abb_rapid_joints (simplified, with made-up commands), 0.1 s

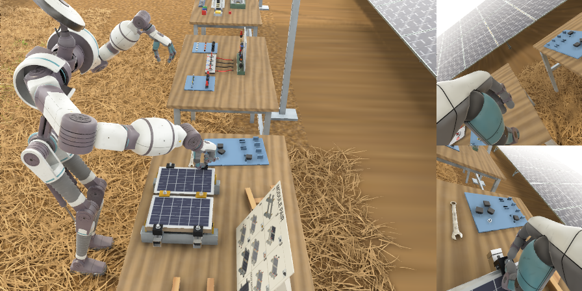R joints 118 59 -117 100 98 -34 -11, 730 -270 116, -1 0 -100, 70 72 0, 0, tips 23 43 133, 28 71 136, 9 55 83. L joints 4 56 49 133 69 -97 14, 445 524 290, 0 1 -100, -100 0 0, 40, tips 21 -28 153, 33 -89 155, 9 -88 155. Torso joints 504. Base. Camera 807 -1739 1232, -1 83 -56, 100 3 2
T_ROB_R: MoveAbsJ [118.4,58.9,-117.0,99.8,98.5,-33.7,-10.9], v10, fine, tool0;
T_ROB_R: g_MoveTo 0.0;
T_ROB_R: Set_thumb [23.4,42.6,133.1];
T_ROB_R: Set_index [27.5,70.9,136.0];
T_ROB_R: Set_middle [9.0,55.2,83.0];
T_ROB_L: MoveAbsJ [3.7,55.8,48.7,132.7,69.0,-96.6,14.2], v10, fine, tool0;
T_ROB_L: g_MoveTo 39.9;
T_ROB_L: Set_thumb [21.0,-28.1,153.2];
T_ROB_L: Set_index [33.4,-88.8,154.7];
T_ROB_L: Set_middle [8.6,-88.1,154.7];
Set_torso [504.3];
Set_base [0.0,0.0,0.0];

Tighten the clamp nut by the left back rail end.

T_ROB_R: MoveAbsJ [119.2,60.1,-117.4,104.6,78.3,-33.9,18.0], v200, fine, tool0;
T_ROB_R: g_MoveTo 0.5;
T_ROB_R: Set_thumb [26.4,53.6,129.1];
T_ROB_R: Set_index [29.6,59.9,130.0];
T_ROB_R: Set_middle [9.0,55.1,81.9];
T_ROB_L: MoveAbsJ [4.0,56.0,49.0,132.7,69.3,-96.7,14.4], v20, fine, tool0;
T_ROB_L: g_MoveTo 39.7;
T_ROB_L: Set_thumb [21.1,-28.2,153.2];
T_ROB_L: Set_index [33.4,-89.0,154.8];
Set_torso [502.3];
